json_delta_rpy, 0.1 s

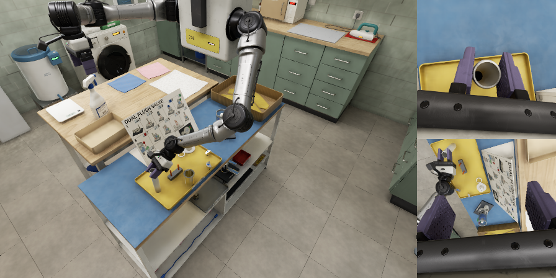R 596 -136 621, 4 3 -100, -8 -100 -4, 94. L 575 102 156, 75 -20 -63, -26 -97 0, 31. Base. Camera 912 732 1012, -55 -46 -69, -64 77 0

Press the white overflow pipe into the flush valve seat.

{"left": {"position": {"x": -0.8, "y": -0.6, "z": 8.0}, "grip": 0.00}}
